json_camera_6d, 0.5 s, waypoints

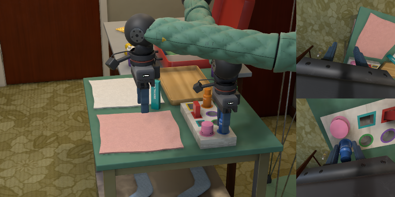R 237 86 1565, 1 90 43, -17 -42 89, 39. L -14 14 1350, 2 90 43, -17 -42 89, 50. Camera 805, -1 -90 -43
{"right": {"position": [0.237, 0.086, 1.565], "rotation": [-0.985, 0.083, -0.154, -0.175, -0.424, 0.889], "gripper": 0.039}, "left": {"position": [-0.014, 0.014, 1.350], "rotation": [-0.985, 0.088, -0.151, -0.174, -0.421, 0.890], "gripper": 0.050}}

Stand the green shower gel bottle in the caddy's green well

{"right": {"position": [0.237, 0.071, 1.559], "rotation": [-0.983, 0.086, -0.161, -0.183, -0.422, 0.888], "gripper": 0.040}, "left": {"position": [-0.013, 0.015, 1.350], "rotation": [-0.985, 0.086, -0.152, -0.175, -0.421, 0.890], "gripper": 0.050}}
